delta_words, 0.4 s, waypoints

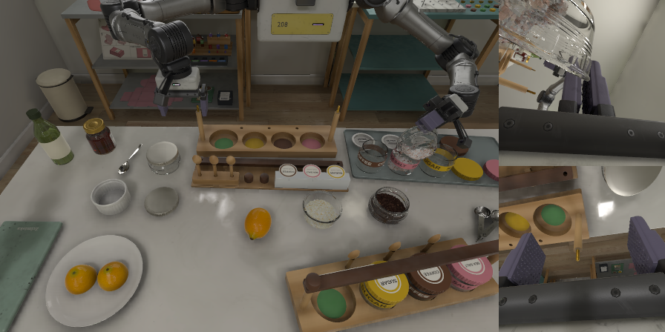R -170 453 618, 0 100 0, -100 0 1, 94. L 452 483 584, -81 0 -59, 24 -91 -33, 6. Base. Camera 646, 0 74 68, 100 1 0

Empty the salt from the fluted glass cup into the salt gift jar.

R right 0 L away 3 tipnear 2 close 6 B500500500
